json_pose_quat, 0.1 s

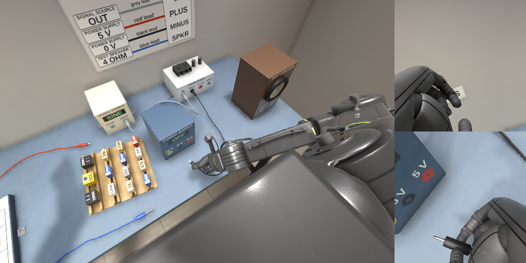R 329 -160 846, 30 78 -56, 30 -63 -72, 2, tips 14 28 90, 15 47 91, 6 38 53, -9 36 47, -18 35 43. L 475 291 1108, 54 -32 -78, -84 -21 -50, 8, tips 14 -25 90, 14 -55 92, 5 -36 62, -8 -34 56, -18 -33 50. Base. Head -32 57. Camera 111 -37 1465, 45 -29 -84, -53 -85 0
{"right": {"position": [0.329, -0.160, 0.846], "rotation": [0.424, -0.879, -0.074, -0.204], "gripper": 0.002, "thumb": [0.014, 0.028, 0.090], "index": [0.015, 0.047, 0.091], "middle": [0.006, 0.038, 0.053], "ring": [-0.009, 0.036, 0.047], "little": [-0.018, 0.035, 0.043]}, "left": {"position": [0.475, 0.291, 1.108], "rotation": [0.065, -0.707, 0.624, -0.326], "gripper": 0.008, "thumb": [0.014, -0.025, 0.090], "index": [0.014, -0.055, 0.092], "middle": [0.005, -0.036, 0.062], "ring": [-0.008, -0.034, 0.056], "little": [-0.018, -0.033, 0.050]}, "base": [0.000, 0.000, 0.000], "head": [-0.561, 1.003]}

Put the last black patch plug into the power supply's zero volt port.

{"right": {"position": [0.329, -0.157, 0.851], "rotation": [0.469, -0.859, 0.047, -0.199], "gripper": 0.000, "thumb": [0.016, 0.038, 0.085], "index": [0.017, 0.037, 0.086]}, "left": {"rotation": [0.066, -0.707, 0.624, -0.327], "gripper": 0.009, "thumb": [0.014, -0.024, 0.090], "index": [0.015, -0.055, 0.092], "middle": [0.005, -0.037, 0.062], "little": [-0.017, -0.033, 0.049]}}
